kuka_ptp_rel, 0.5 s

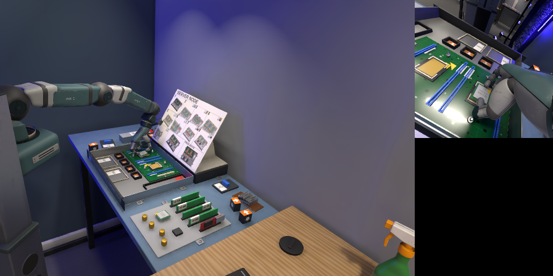R joints 19 90 30 93 -149, 582 -207 865, -9 -29 -95, -72 68 -14, 19, tips 17 23 107, 17 70 108, 6 45 63. Torso joints 766. Base. Camera -627 -726 1548, 90 14 -40, 20 -98 9

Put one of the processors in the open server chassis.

PTP_REL {A1 0.03, A2 -2.04, A3 2.40, A4 -0.36, A5 -0.03}
GRIP(23.4)
SET_thumb({thumb_x 0.1, thumb_y -1.6, thumb_z 0.1})
SET_index({index_x -0.5, index_y 3.2, index_z -0.1})
